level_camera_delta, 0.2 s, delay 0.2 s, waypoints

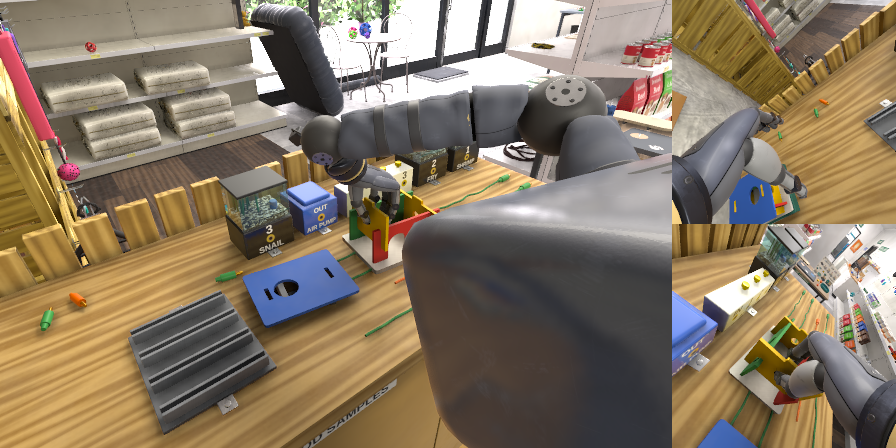R 53 418 645, 3 100 1, 77 -3 64, 0, tips 17 41 123, 20 54 126, 5 53 124, -12 50 121, -28 50 109. L -451 250 282, 0 100 0, 57 0 -82, 96, tips 15 12 123, 21 -106 124, 4 -106 125, -13 -107 122, -28 -104 102. Camera 501, -2 56 83, 100 3 0

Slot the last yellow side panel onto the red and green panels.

R499501500499500500515t499491501i500511500m500508501r500510500l499513500 L500500500
